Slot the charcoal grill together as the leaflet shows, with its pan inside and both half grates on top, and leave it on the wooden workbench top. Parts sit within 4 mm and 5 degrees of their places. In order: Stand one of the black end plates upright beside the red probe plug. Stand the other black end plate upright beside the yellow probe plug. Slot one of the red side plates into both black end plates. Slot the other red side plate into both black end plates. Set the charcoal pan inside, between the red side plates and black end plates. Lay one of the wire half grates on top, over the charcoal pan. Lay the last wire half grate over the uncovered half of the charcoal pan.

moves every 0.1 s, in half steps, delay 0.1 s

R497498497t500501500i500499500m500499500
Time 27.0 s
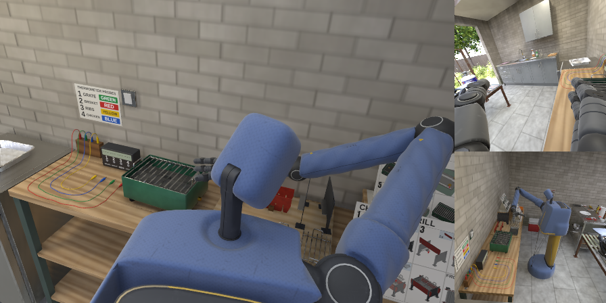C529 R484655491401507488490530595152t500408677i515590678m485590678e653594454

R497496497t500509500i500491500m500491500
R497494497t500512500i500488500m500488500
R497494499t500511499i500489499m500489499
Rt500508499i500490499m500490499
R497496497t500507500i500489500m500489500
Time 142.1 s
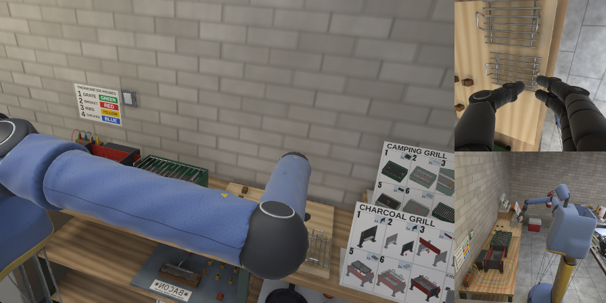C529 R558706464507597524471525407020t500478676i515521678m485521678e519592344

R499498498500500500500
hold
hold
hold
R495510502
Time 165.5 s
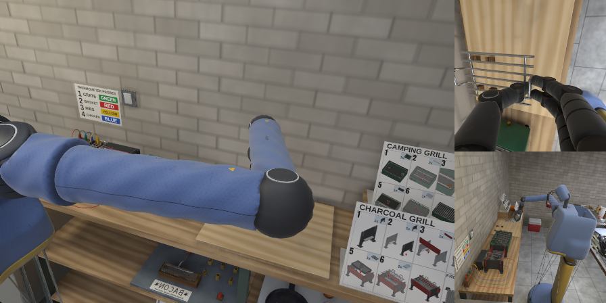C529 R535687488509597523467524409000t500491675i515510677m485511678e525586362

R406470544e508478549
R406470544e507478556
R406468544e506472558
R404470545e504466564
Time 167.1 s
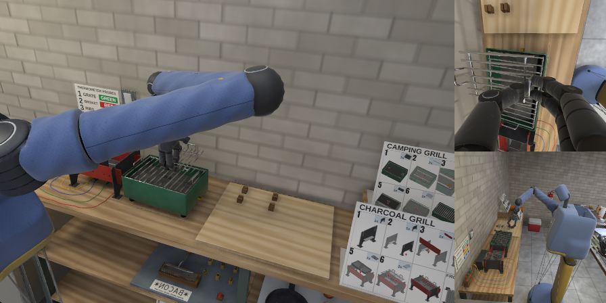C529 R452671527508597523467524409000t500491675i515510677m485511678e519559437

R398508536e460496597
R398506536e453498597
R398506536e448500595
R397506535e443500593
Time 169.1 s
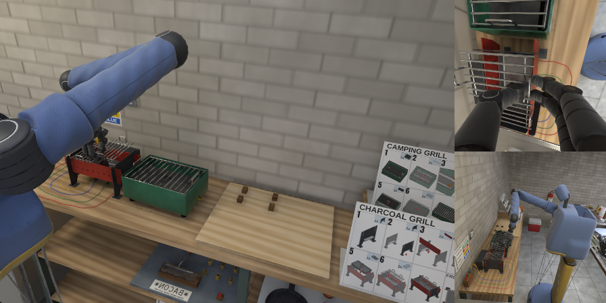C529 R367683559508597523468525409000t500491675i515510677m485511677e454556514

hold
hold
hold
hold
R498498501
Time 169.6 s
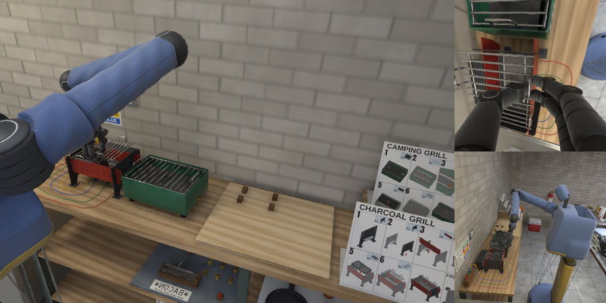C529 R367683559508597523468525409000t500491675i515510677m485511677e454555514

hold
hold
hold
R496512502499500503500
R497530503495500504500
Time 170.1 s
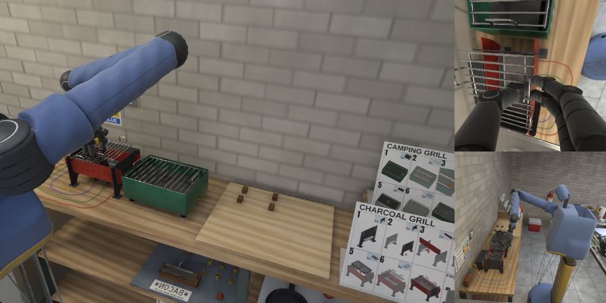C529 R367683559508597523468525409000t500491675i515510677m485511677e454555514

R497536503495500504500
R496532502
R497526497500500500500
R497516497500500500500t500514493i500489495m500486494
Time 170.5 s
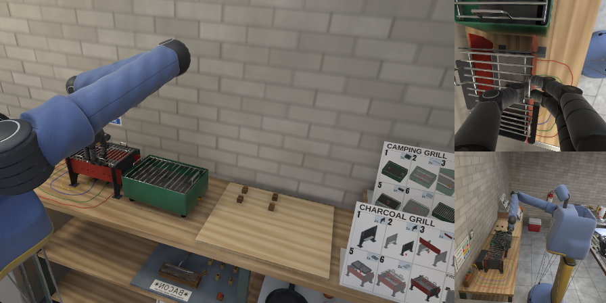C529 R367691560505598520467520408000t500491675i515510677m485511677e456563515

R496506500t500505498i500496498m500495498
Rt500499500i500501500m500501500
Rt500498500i500502500m500502500
R497502499t500497500i500503500m500503500
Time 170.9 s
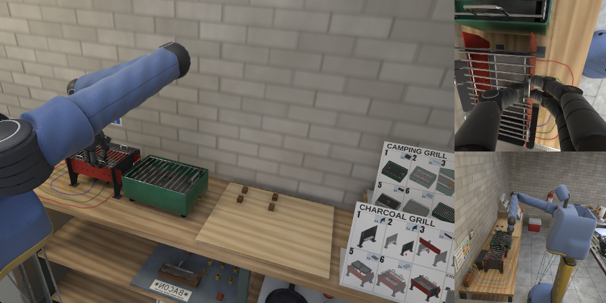C529 R367693560505598519467520408000t500490676i515511677m485512678e456564516

Rt500496500i500504500m500504500
R497500499t500490501i500507500m500507500
Rt500488501i500505500m500504500
Rt500489501
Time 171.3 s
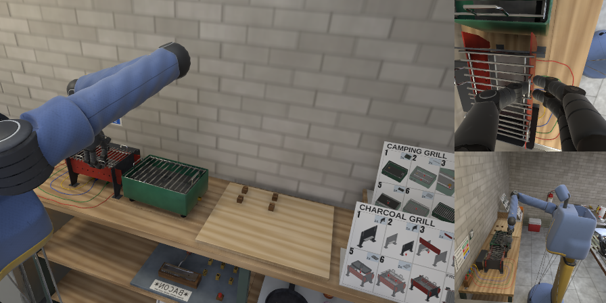C529 R367693560505598520467520408007t500486675i515515677m485517678e456564516

Rt500495501i500501501
Rt500501500
Rt500503500
hold
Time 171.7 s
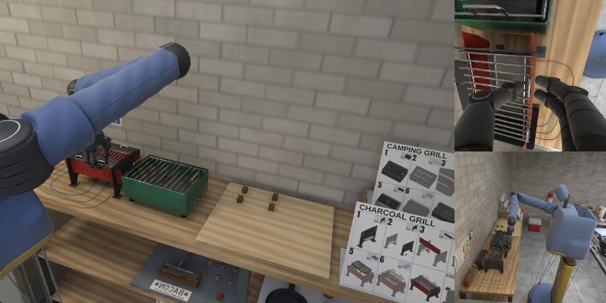C529 R367693560505598520467520408020t500477677i515519678m485519678e456565516

hold
hold
R496498495
R497498493
R496498491
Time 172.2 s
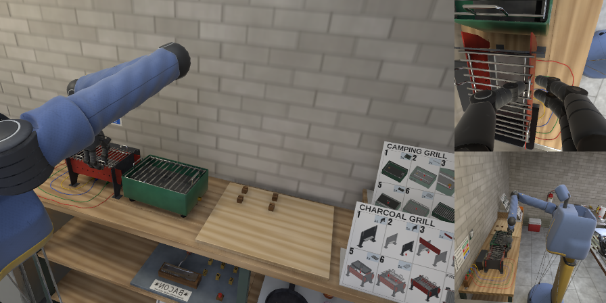C529 R367693560505598520467520408017t500479676i515519678m485519678e456565516

R494498492
R494498492
R495498493
R496498495
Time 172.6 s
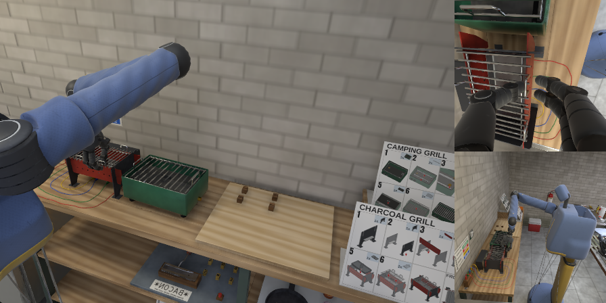C529 R366693558505598520467520408017t500479676i515519678m485519678e456565516

hold
hold
R497498497
R496498495
R495498493t500501500
